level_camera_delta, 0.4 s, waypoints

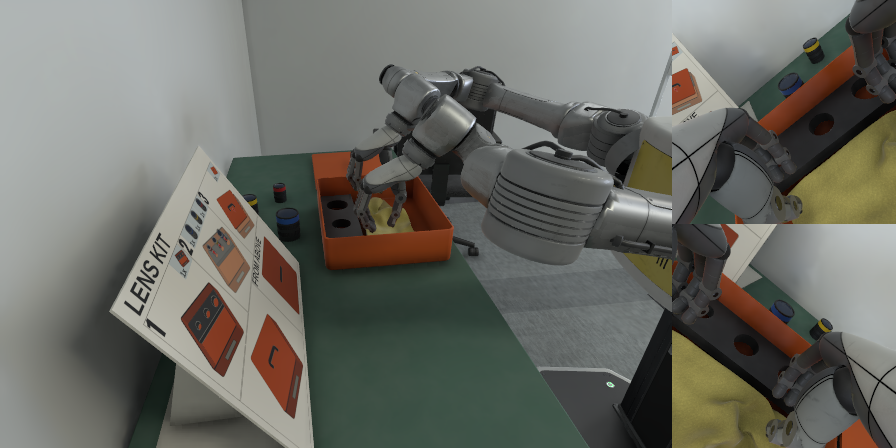R 71 408 895, 0 100 0, -99 0 -16, 23, tips 15 31 134, 25 70 135, 7 71 135, -11 71 132. L 80 408 737, 0 100 0, 100 0 3, 24, tips 15 -31 135, 25 -70 136, 6 -70 136, -11 -71 132. Base. Camera 1300, -2 49 87, 100 3 0

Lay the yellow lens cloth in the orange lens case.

R511445500t500500500i500499500m500500500r500500500 L516445501500500500501t500500500i500501500m500500500r500500500 B500500500
